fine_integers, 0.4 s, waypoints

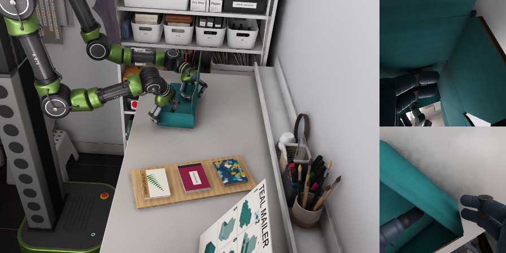R 507 -63 36, -3 10 -99, -71 -70 -6, 51, tips 0 -35 132, 12 32 133, -12 33 135. L 630 124 23, 24 -78 -58, 93 2 36, 19, tips 0 22 131, 12 -13 129, -12 -15 131. Base. Camera 608 -1318 923, 0 81 -59, 100 3 5
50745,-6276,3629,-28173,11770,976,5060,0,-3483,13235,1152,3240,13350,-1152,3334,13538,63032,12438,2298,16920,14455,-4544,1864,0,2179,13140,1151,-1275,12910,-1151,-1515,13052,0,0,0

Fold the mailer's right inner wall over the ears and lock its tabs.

52591,-6924,2869,-30852,7141,-2057,4510,0,-3125,13239,1152,3093,13301,-1151,3133,13317,62789,12425,1459,16988,14315,-4467,354,0,1476,12861,1152,-1337,13012,-1152,-1543,13067,-4,4,-1
